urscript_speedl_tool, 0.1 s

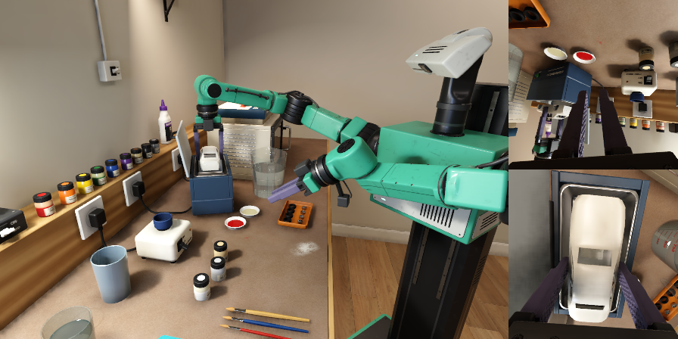R -150 315 953, -1 100 4, 99 0 16, 65. L 54 329 677, -67 60 43, -40 19 -90, 16. Camera 483, 0 36 93, 100 0 0

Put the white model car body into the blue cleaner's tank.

speedl(in_tool([-0.003, 0.000, 0.136, 0.00, 0.00, 0.00]), a=5) # right
rq_move(55) # right
speedl(in_tool([0.000, 0.000, 0.000, 0.00, 0.00, 0.00]), a=5) # left
rq_move(204) # left
